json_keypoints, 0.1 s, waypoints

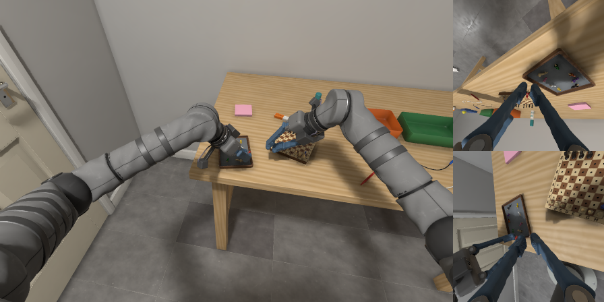R 659 -13 103, 18 56 -81, 15 -83 -54, 10. L 637 74 62, 42 -42 -81, 69 72 -1, 8. Camera 99 17 629, 68 15 -71, 21 -98 0
{"right": {"points": [636.5, -80.3, 199.8, 656.3, -0.3, 111.3, 660.9, -25.0, 95.0]}, "left": {"points": [587.2, 123.6, 159.0, 646.7, 83.6, 61.8, 627.6, 63.8, 62.2]}}

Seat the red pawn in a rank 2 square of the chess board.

{"right": {"points": [645.3, -89.0, 194.8, 667.5, -4.1, 111.6, 649.6, -21.2, 94.7]}, "left": {"points": [571.3, 119.3, 152.2, 636.9, 73.4, 61.8, 617.3, 53.1, 62.2]}}
